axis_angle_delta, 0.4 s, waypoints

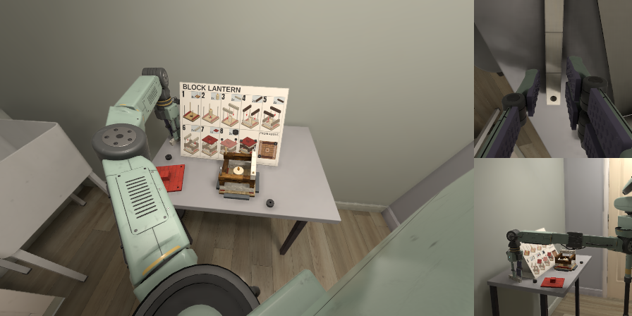R 912 -99 867, 0 0 -100, -83 -55 0, 25. Base. Head -30 45. Camera 226 -41 1330, 61 -35 -71, -50 -87 0

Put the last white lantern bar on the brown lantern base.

position: 0.0 -0.1 -2.1
base: 0.0 0.0 0.0
head: 0.1 0.0
